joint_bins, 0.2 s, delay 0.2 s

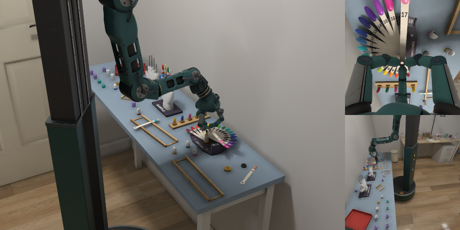R joints -47 2 87 -29 -60 -131, 358 232 858, 0 -1 -100, -99 -12 0, 11, tips 0 -15 136, 12 7 137, -11 6 136. Torso joints 837. Base. Camera 444 -1397 1870, -12 85 -50, 99 13 -1

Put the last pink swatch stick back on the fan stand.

128 127 128 129 131 125 17 128 128 128 128 128 128 128 128 128 128 128 128 128
